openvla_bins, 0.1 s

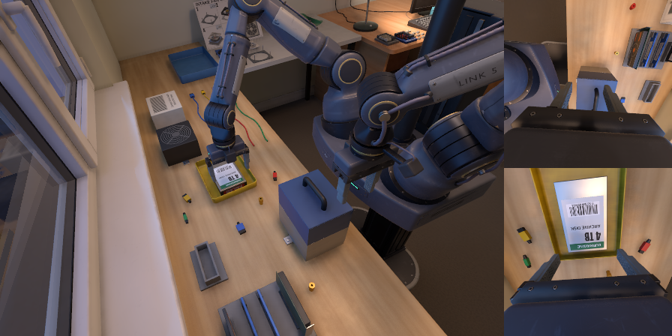R -73 10 934, 8 71 70, 90 -35 25, 110. L 223 50 595, 9 71 70, -92 33 -22, 60. Base. Camera 751, -9 -70 -71

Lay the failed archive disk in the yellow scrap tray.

131 117 120 128 128 128 255 128 128 128 128 128 128 138 128 128 128
